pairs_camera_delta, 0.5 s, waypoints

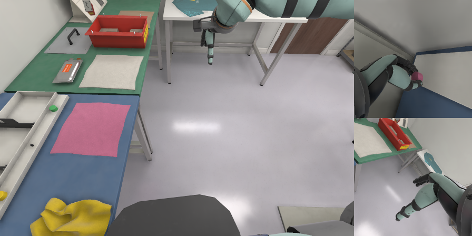R 95 -211 495, -1 58 82, -10 -81 57, 81, tips 13 -10 103, 18 89 104, 3 89 105. L -787 613 178, 3 60 80, 61 -64 46, 20, tips 13 -23 104, 20 -55 105, 6 -56 105. Base. Camera 578, 1 -57 -82

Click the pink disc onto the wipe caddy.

R: position x=+0 y=+0 z=+0 | L: position x=+45 y=-162 z=+75 rotation rx=+0.0 ry=+17.0 rz=+23.7 grip=-15 thumb thumb_x=+2 thumb_y=-19 thumb_z=-6 index index_x=-2 index_y=+10 index_z=-3 middle middle_x=+0 middle_y=+11 middle_z=-4 | base forward=+0 left=+0 turn_left=+0.0
